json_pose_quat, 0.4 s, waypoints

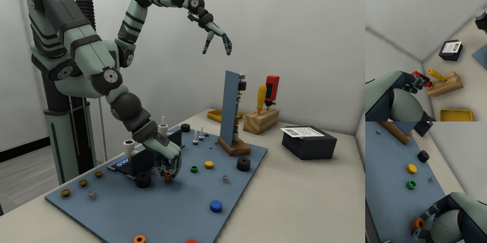R 532 -365 32, 0 1 -100, 100 7 0, 7, tips 13 25 104, 13 53 105, 5 36 59, -8 34 53. L 571 114 318, 0 0 -100, -100 0 0, 81, tips 13 10 103, 18 -89 104, 3 -89 105, -11 -90 102. Base. Camera 691 -817 352, -25 91 -34, 96 27 2
{"right": {"position": [0.532, -0.365, 0.032], "rotation": [0.001, -0.681, -0.733, -0.004], "gripper": 0.007, "thumb": [0.013, 0.025, 0.104], "index": [0.013, 0.053, 0.105], "middle": [0.005, 0.036, 0.059], "ring": [-0.008, 0.034, 0.053]}, "left": {"position": [0.571, 0.114, 0.318], "rotation": [0.001, 0.707, -0.707, -0.001], "gripper": 0.081, "thumb": [0.013, 0.010, 0.103], "index": [0.018, -0.089, 0.104], "middle": [0.003, -0.089, 0.105], "ring": [-0.011, -0.090, 0.102]}, "base": [0.000, 0.000, 0.000]}

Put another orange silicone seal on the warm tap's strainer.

{"right": {"position": [0.504, -0.337, 0.099], "rotation": [0.002, -0.692, -0.722, -0.005], "gripper": 0.000, "thumb": [0.014, 0.030, 0.102], "index": [0.014, 0.048, 0.103], "middle": [0.005, 0.036, 0.056], "ring": [-0.008, 0.034, 0.050]}, "left": {"position": [0.571, 0.114, 0.319], "rotation": [0.001, 0.707, -0.707, 0.000]}}
